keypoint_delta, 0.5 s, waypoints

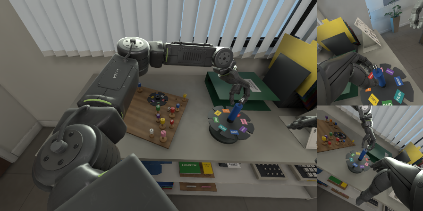R 378 307 175, -18 98 1, 8 0 100, 81, tips 13 -10 103, 18 89 104, 3 90 105, -11 90 102, -24 88 86. L 319 364 388, 6 93 -36, -98 -1 -19, 28, tips 13 -18 104, 20 -58 106, 5 -58 105, -8 -36 47, -18 -35 43. Base. Head 49 45. Camera 554, 0 71 71, 100 0 0

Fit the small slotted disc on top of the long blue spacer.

R499500500501501501501501501t500500500 L429488583482499494521498502t500509500i500489500m500489500r500502505l500502505 B500500500 E499500
